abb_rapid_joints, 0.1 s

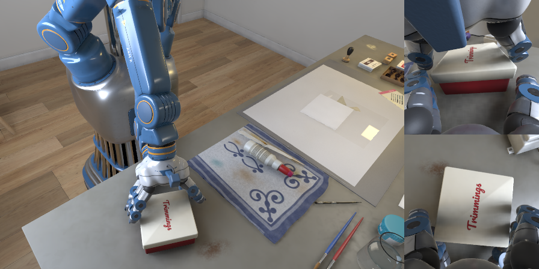R joints -29 51 -43 100 -10 12 124, 592 -237 60, 43 -23 -87, -40 -92 5, 115, tips 0 -77 112, 15 76 114, -15 76 114. L joints -47 81 -16 95 20 -63 81, 555 -221 28, 89 -42 -17, -44 -90 -7, 115, tips 0 79 111, 15 -75 115, -15 -75 115. Torso joints 66. Camera 855 -430 593, -49 53 -69, 68 73 8
T_ROB_R: MoveAbsJ [-28.8,50.9,-42.9,99.6,-10.5,12.1,123.8], vmax, fine, tool0;
T_ROB_R: g_MoveTo 114.6;
T_ROB_R: Set_thumb [0.0,-77.1,112.5];
T_ROB_R: Set_index [15.3,76.2,114.3];
T_ROB_R: Set_middle [-15.3,76.2,114.3];
T_ROB_L: MoveAbsJ [-47.4,81.4,-15.6,95.0,19.5,-63.0,81.0], vmax, fine, tool0;
T_ROB_L: g_MoveTo 114.6;
T_ROB_L: Set_thumb [0.0,78.8,110.9];
T_ROB_L: Set_index [15.2,-75.3,115.4];
T_ROB_L: Set_middle [-15.2,-75.1,115.4];
Set_torso [66.2];

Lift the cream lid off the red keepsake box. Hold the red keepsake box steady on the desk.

T_ROB_R: Set_thumb [0.0,-68.1,116.0];
T_ROB_R: Set_index [15.3,68.7,117.3];
T_ROB_R: Set_middle [-15.3,68.7,117.3];
T_ROB_L: MoveAbsJ [-47.4,81.5,-15.6,94.9,19.4,-63.0,81.0], vmax, fine, tool0;
T_ROB_L: Set_thumb [0.0,74.8,113.4];
T_ROB_L: Set_index [15.2,-66.2,117.3];
T_ROB_L: Set_middle [-15.2,-66.1,117.4];
